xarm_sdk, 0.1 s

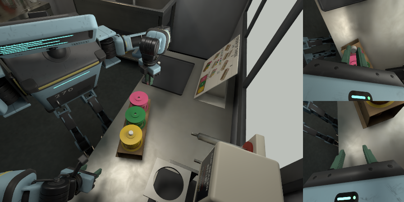R 508 -144 74, -31 49 -82, 84 54 0, 55. L 356 310 176, -1 0 -100, 100 -3 -1, 18. Base. Camera 801 -117 751, -45 46 -77, 69 73 3
right.set_servo_cartesian([507.8, -143.5, 73.7, 179.7, -35.3, 122.9])
right.set_gripper_position(421)
left.set_servo_cartesian([356.2, 310.4, 175.7, -179.7, -0.3, 88.1])
left.set_gripper_position(142)
base.move(0.0, 0.0, 0.0)

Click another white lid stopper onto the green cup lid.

right.set_servo_cartesian([507.5, -143.8, 72.4, 179.8, -35.3, 122.8])
left.set_servo_cartesian([381.2, 263.2, 185.6, -180.1, 0.1, 88.6])
left.set_gripper_position(3)
base.move(-0.1, 0.0, 0.0)
